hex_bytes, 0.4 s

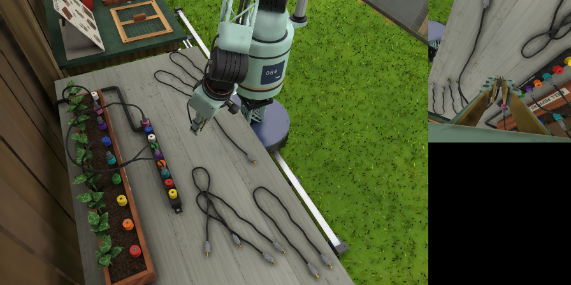R -60 813 709, -28 94 20, -58 0 -81, 13. Camera 930, 0 79 62, 100 0 0

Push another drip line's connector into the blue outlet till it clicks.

37C8899A665651B510FFF
